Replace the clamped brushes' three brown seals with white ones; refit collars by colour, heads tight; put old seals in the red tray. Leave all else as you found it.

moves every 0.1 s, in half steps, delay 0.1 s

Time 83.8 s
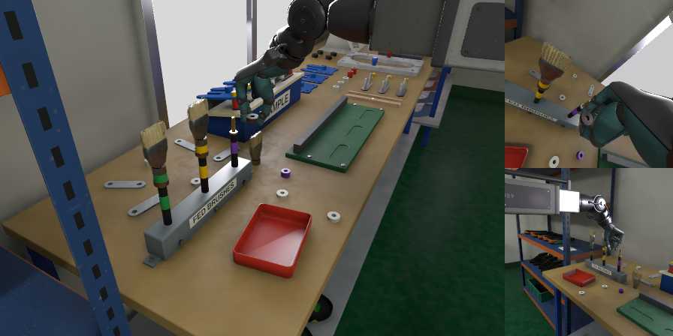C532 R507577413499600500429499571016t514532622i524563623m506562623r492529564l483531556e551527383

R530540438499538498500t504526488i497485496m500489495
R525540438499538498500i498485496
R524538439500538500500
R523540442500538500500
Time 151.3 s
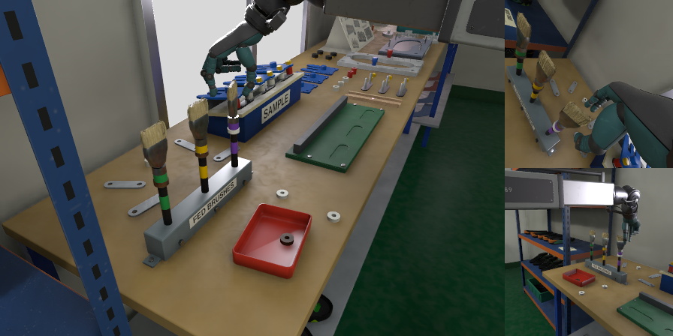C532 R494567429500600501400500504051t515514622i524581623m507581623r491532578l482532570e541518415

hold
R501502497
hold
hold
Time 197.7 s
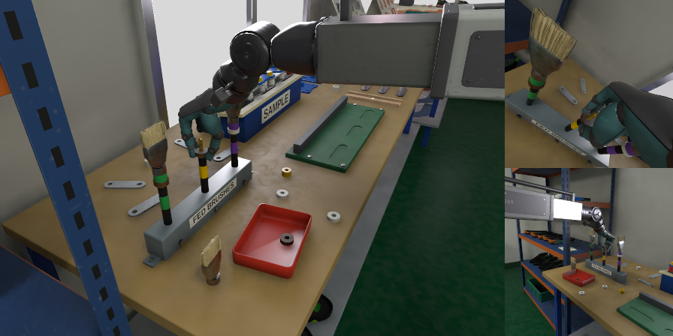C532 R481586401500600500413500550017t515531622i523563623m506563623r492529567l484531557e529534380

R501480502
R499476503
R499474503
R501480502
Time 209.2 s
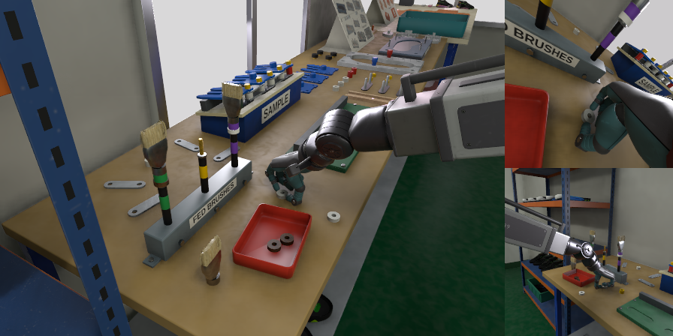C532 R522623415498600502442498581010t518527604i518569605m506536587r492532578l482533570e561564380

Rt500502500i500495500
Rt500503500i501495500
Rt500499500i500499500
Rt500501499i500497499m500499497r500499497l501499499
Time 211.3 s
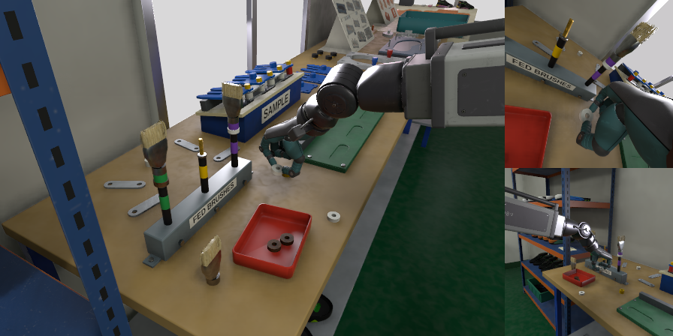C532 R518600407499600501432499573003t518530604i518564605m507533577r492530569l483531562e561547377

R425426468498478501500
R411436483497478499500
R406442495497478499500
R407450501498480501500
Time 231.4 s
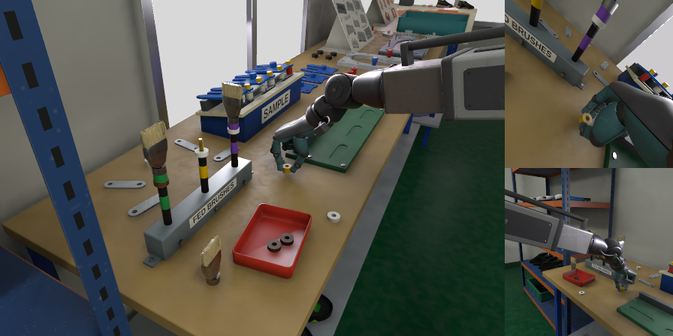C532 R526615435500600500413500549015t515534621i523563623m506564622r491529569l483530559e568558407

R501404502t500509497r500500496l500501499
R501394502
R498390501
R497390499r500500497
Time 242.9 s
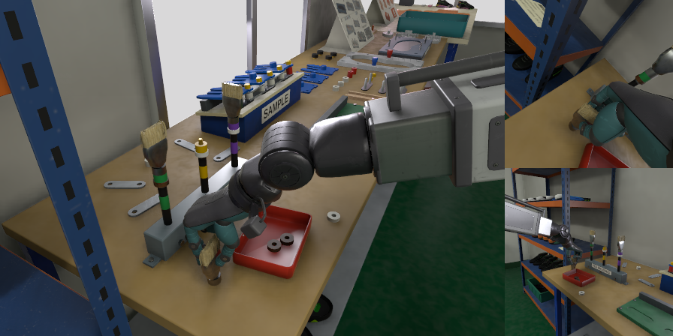C532 R488609355500600500406500533011t515534621i524561623m506560623r492530575l483531566e539552345

R499476503r500499496l501499496
R499470503r500499496l501499496
R501480502i498493498r500499496
R501492502r500499496
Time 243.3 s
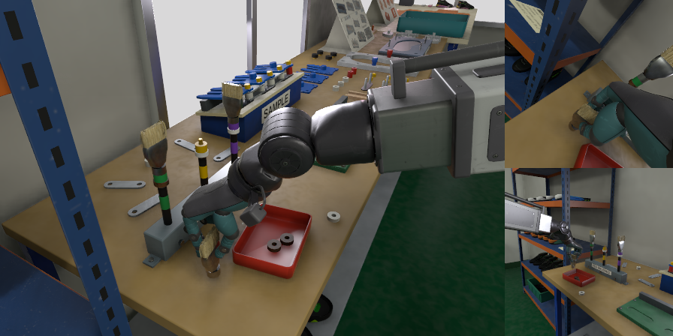C532 R488604355500600500406500533011t515534622i524560622m507560623r492529570l484530561e539548345

Rr500499496l500501499
hold
R500498504
R502484508498504501500r500500497l500501499
R509466516498508501500
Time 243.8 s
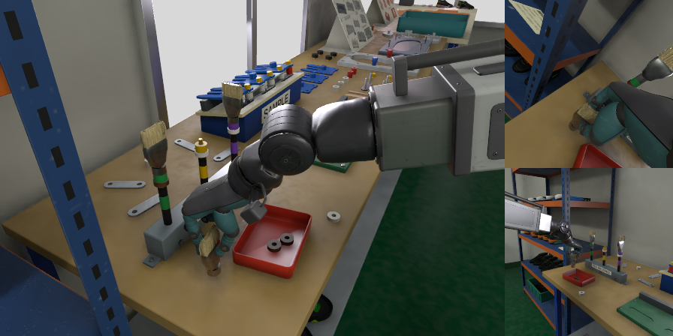C532 R488604355500600500406500533011t515534622i523561623m507560623r492528567l483530558e540548345

R517446532500514500500
R526434547500520500500
R529426562500526500500r500501498
R527422570500528500500
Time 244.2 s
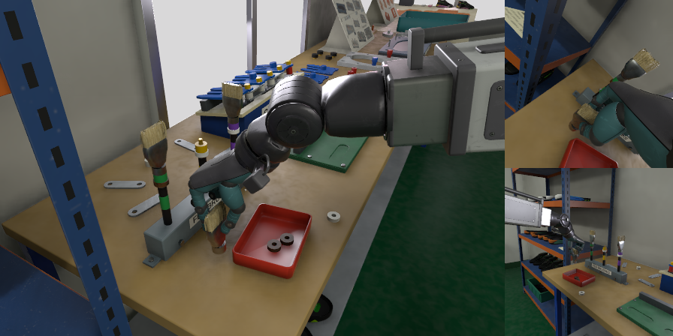C532 R491594361500600500409500542011t515534622i523561623m507560623r492528565l483531557e543539348

R514420575502530499500
R499422578502532499500
R482426580500532500500
R469430581500532500500
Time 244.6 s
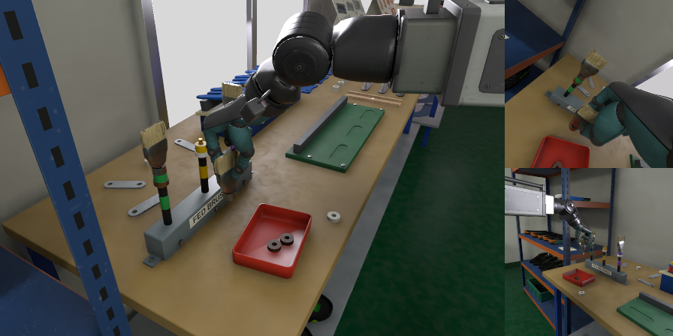C532 R495577375500600500420500560011t515534622i523561623m507560623r492529565l483531557e544526355

R457434580501532497500
R452438579502532499500
R452452574500528500500
R459468566500522500500
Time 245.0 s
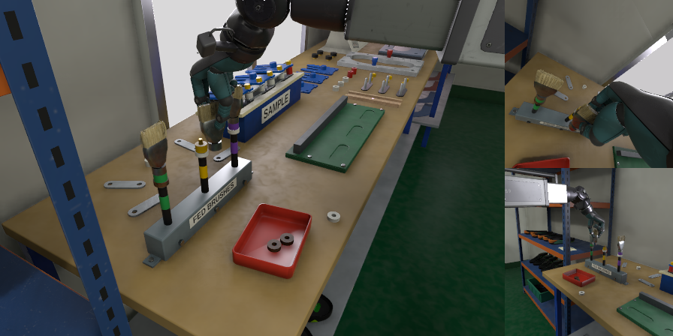C532 R487563392500600500436500577011t515534622i523561623m507560623r492529565l483531557e532515365

R471496548502516499500
R485522527503512501500
R494534510501510502500
R499530503500506500500
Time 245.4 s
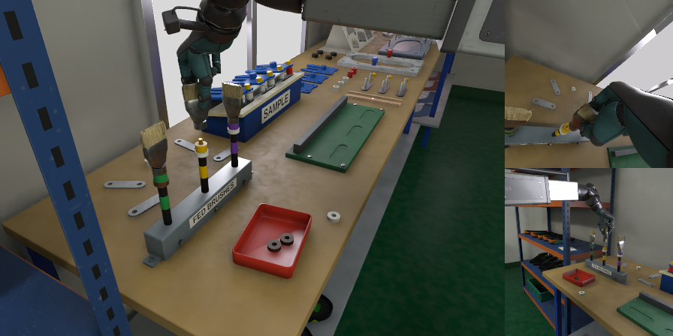C532 R481562402500600500447500584011t515534622i523561623m507560623r492529565l483531557e522513371

R500518500500504500500
hold
hold
hold
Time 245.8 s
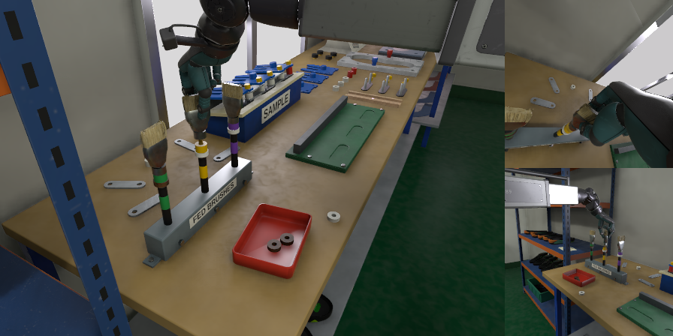C532 R481566402500600500450500586011t515534622i523561623m507560623r492529565l483531557e522517371

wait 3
R501504502
R501508502
R499510503
R499510503
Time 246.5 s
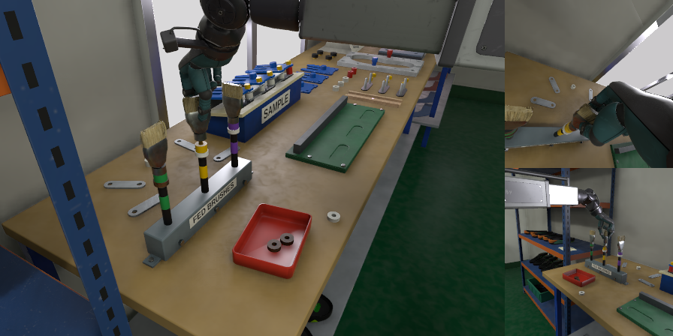C532 R481567402500600500449500586011t515534622i523561623m507560623r492529565l483531557e522518371

R501508502t500516494i500493498m498490495r499500498
R501506502
hold
hold
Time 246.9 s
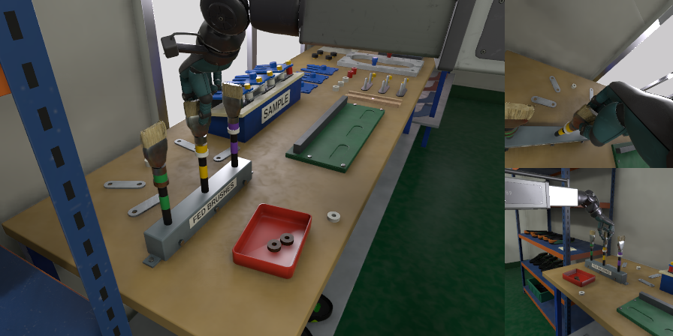C532 R481568402500600500449500586011t515533622i524560622m505559622r492529564l483531557e522519371

R500504504500516500500
R500506504500530500500
R501506502500538500500
R501506502500540500500
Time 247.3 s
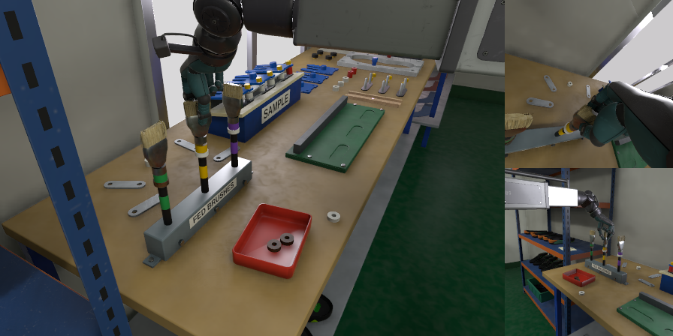C532 R481568402499600500461500592011t514533622i524560622m505559622r492529564l483531557e520519370

R501506502499540498500
R502506504499540498500
R502506504499540498500
R502506504502540499500
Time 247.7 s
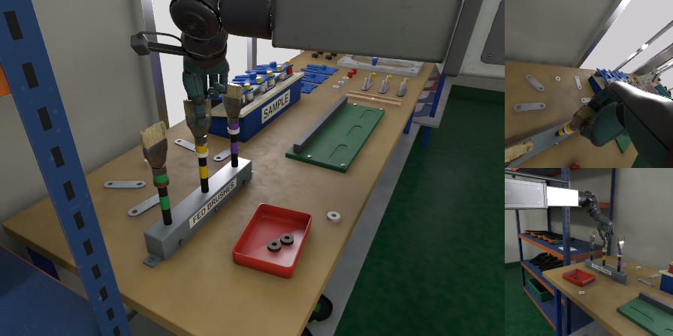C532 R481568401499600500488500599011t514533622i524560622m505559622r492529564l483531557e513519367

R501506502500540500500
R502506504499538498500
R502506504499524498500
hold
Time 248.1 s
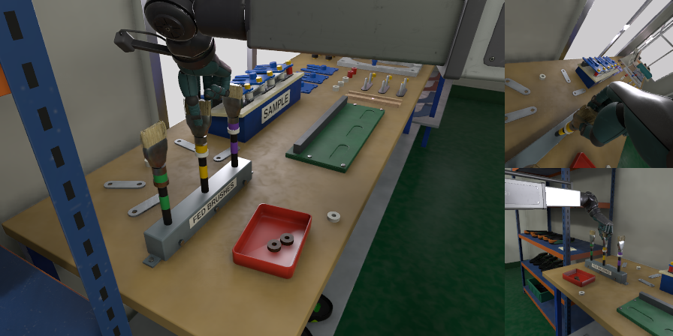C532 R481568401499600500515500599011t514533622i524560622m505559622r492529564l483531557e506519366

hold
Rt501513495i499496499m500494497r500500499
Rt500505499i500499500m500498499l501500500
Rt500499500i500501500m500501500r499500500l499500500
Rr499500500l499500500
Ri500501500m500501500r500500499l500500501
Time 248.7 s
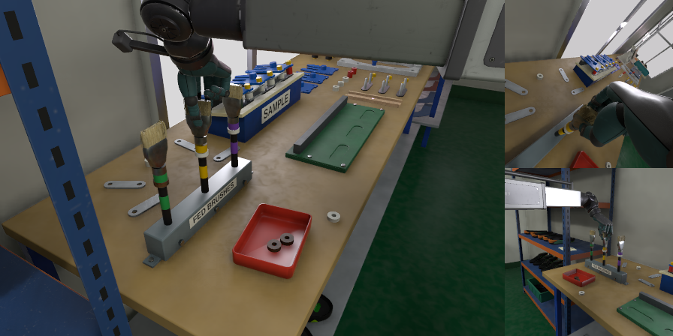C532 R481569401500600500516500599013t514532622i524560622m505560622r492528564l483531556e505519366

Rt500500499i500501500m500501500r501500500l501500500
Rt500498500i500503500m500503500
Rt500493499i500508500m500508500r500500503l500500502
Rt501489500i500512501m500511501r500499505l501499506
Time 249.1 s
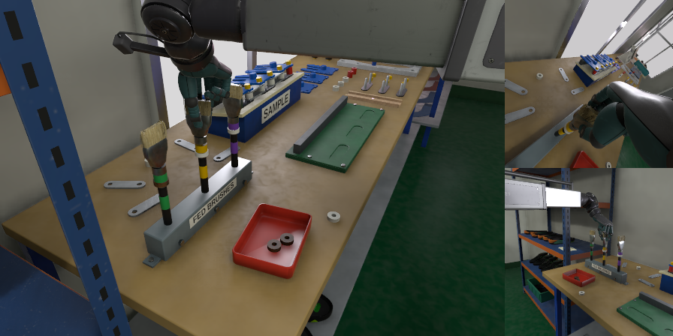C532 R481569401500600500516500599018t514529622i524563622m505563622r492528565l482531556e505519366

Rt501489500i500514501m501513501r499502509l500500510
Rt501490500i500514500m501512500l500500505
Rt500493500m501509500r500501504l500502508
Ri500504500r500501503
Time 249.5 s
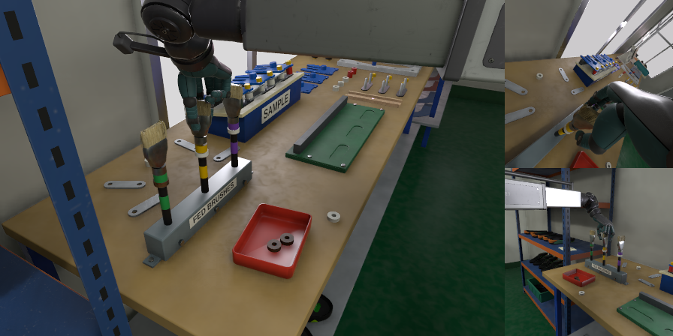C532 R481569401500600500516500599047t515517622i524579623m506578623r491530574l482531564e505519366

Rr500501503l500502505
R499500503500496500500r499501503l500501502
R499502503500472500500r499501503l500501502
R496500505500450500500r500501503
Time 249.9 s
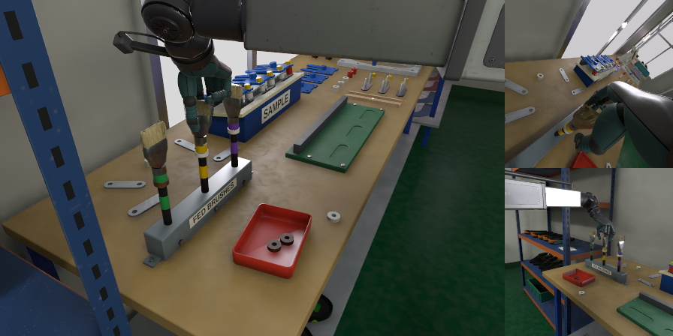C532 R481569401500600500513500599052t515514622i524582623m506581623r491531577l482532569e505519366

R479492516500458500500
R459484529498480501500r500501502
R457488542500490500500
R468496550500486500500r500500499
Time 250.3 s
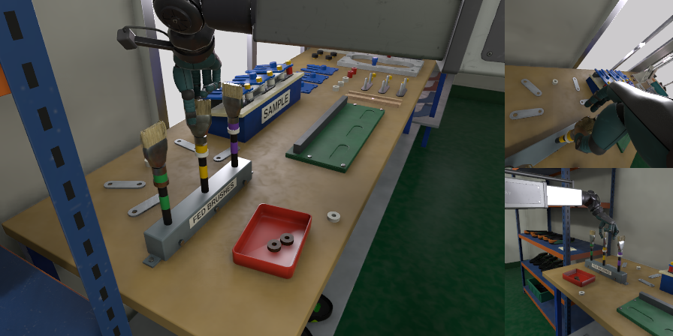C532 R476567405500600500489500599052t515514622i524581623m506581623r491532579l482533570e508518369

R489500551500482500500
R505500550501480502500
R523500538501480502500t500502500
R535500522500482500500
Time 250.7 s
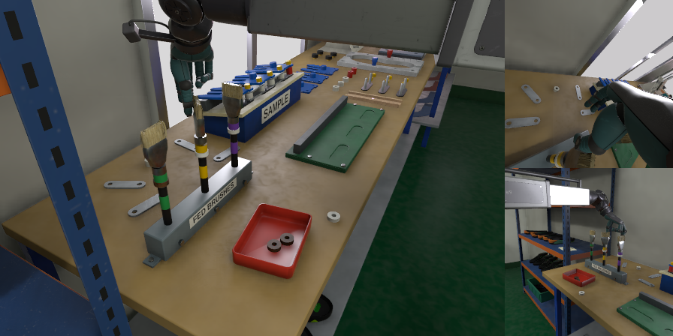C532 R474566415500600500477500597053t516513622i524581623m506581623r491532579l482533570e507517378

R541500500500482500500
R537500480500480500500t498500500
R527500462500480500500
R514500451498482501500t498498500
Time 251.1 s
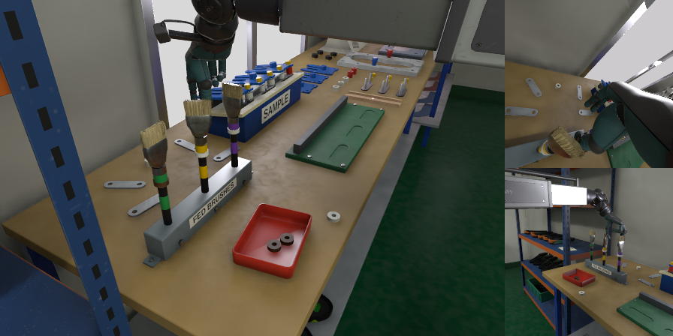C532 R482567414500600500464500593050t516516622i524581623m506581623r491532579l482533570e517517380

R494500448498482501500t499497500
R478500455500480500500
R461502471500480500500
R452502487500482500500t502498501
